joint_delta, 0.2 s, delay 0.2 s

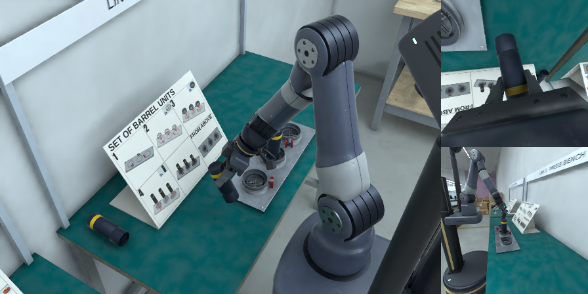R joints 26 29 119 64 32 -104, 430 -61 144, 44 32 -84, -41 90 13, 44. Torso joints 544. Base. Camera -5 666 1069, 37 -62 -69, -86 -50 -1

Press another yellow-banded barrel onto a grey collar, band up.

R726556512633662113488 B500500500
